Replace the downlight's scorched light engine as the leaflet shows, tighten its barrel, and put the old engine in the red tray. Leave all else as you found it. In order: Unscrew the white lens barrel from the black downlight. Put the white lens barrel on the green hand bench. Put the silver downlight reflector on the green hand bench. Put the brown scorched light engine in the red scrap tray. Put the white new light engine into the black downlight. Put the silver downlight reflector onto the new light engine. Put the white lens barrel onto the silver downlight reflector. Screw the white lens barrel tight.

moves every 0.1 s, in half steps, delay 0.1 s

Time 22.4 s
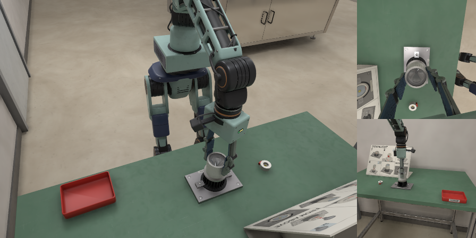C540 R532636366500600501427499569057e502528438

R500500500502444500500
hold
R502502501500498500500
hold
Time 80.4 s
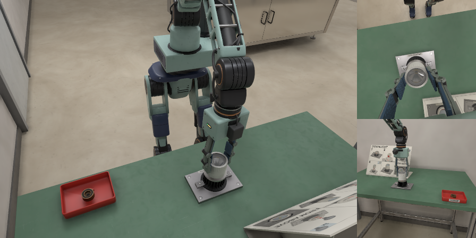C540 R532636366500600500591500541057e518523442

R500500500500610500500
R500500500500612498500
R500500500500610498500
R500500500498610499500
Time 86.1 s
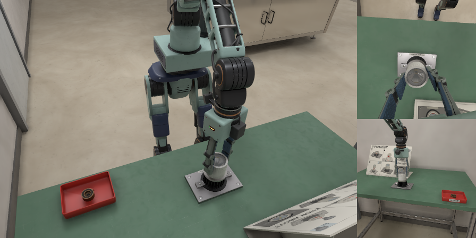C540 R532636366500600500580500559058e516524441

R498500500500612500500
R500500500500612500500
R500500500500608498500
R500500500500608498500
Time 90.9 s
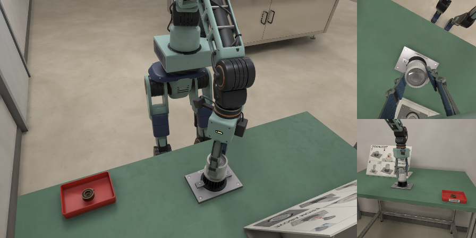C540 R532636366500600500551500586057e513524440

R498500500500612500500
R498500500498610500500
R498500500498610500500
R498500500500610500500
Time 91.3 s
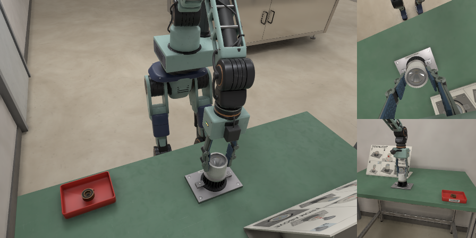C540 R532637366500600500598500519057e520524442

R500500500500610498500
R500500500500612498500
R500500500500610498500
R500500500498608499500
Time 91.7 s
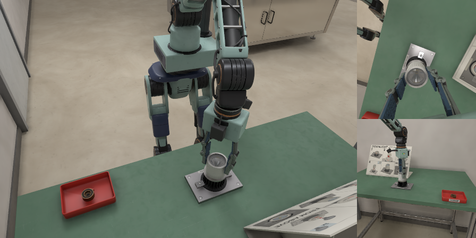C540 R531637366499600501580501440057e527524442

R500500500498610499500
R500500500498612499500
R502500500498606499500
R501500498498580499500
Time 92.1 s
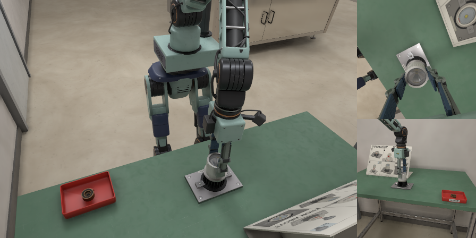C540 R531637366500600501510501401057e533526443

R501500498498550500500
R501500498498524500500
hold
hold
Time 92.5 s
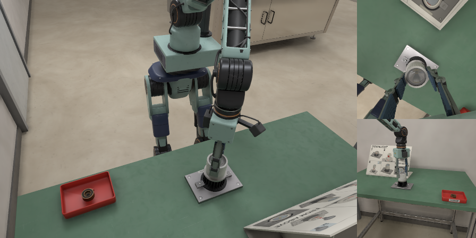C540 R531637366500600501469501405057e537527444

R501500498498518500500
R501500498498538500500
R501500498498548500500
R501500498498546500500
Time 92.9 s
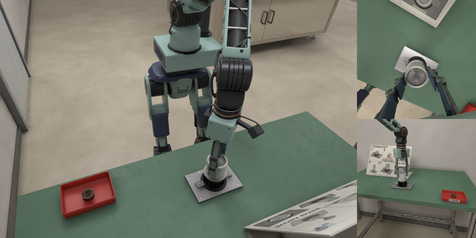C540 R531637366500600501455501410057e538527444

R501500498498528500500
R500500498498512500500
hold
hold
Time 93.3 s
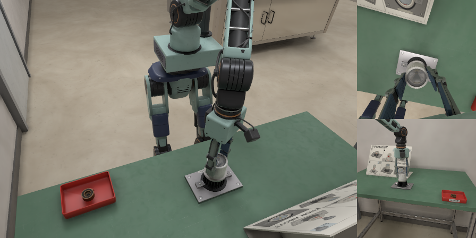C540 R532637366500600501439500421057e540528444

hold
R498500500498504500519
hold
R500500500
hold
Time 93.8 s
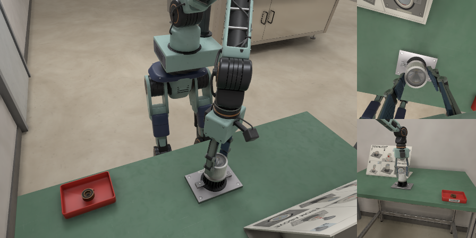C540 R531637366500600500438500422068e539527444

hold
hold
R500482500500500500506
R500460500500496500520
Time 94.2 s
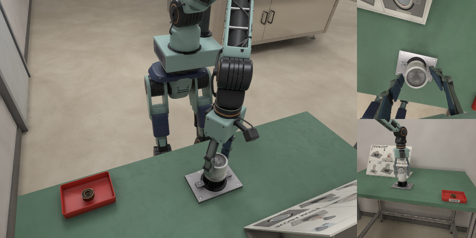C540 R531637366500600500437499422076e540527444

R500440502494476500500
R498430507485454500529
R496432524478436501500
R494440541475426506523
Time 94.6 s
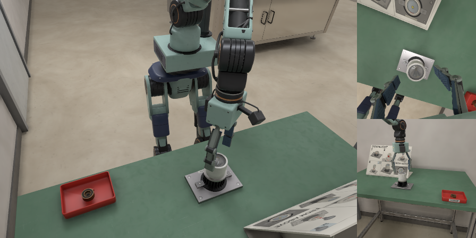C540 R531626366500600494452495413105e537519450

R491450554474422511500
R490456558474422513521
R490464552478436512500
R492472541483452513500
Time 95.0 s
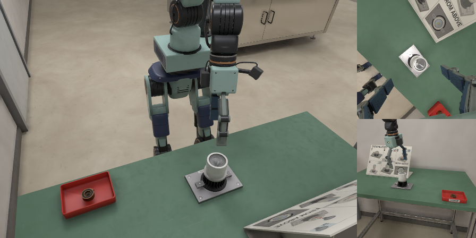C540 R530613378504596473514473405138e526499474

R496486524492474508500
R500496508499490502500
hold
hold
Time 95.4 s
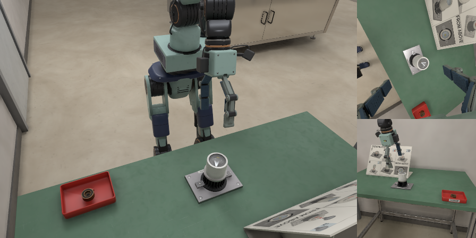C540 R529610383505594468531468411138e523497479

hold
hold
hold
hold
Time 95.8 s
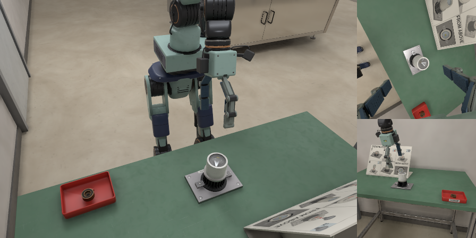C540 R529611383505595468531468410138e523497479

hold
hold
hold
hold
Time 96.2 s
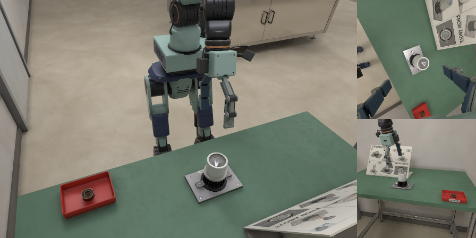C540 R529611383505595468531468410138e523497479

done
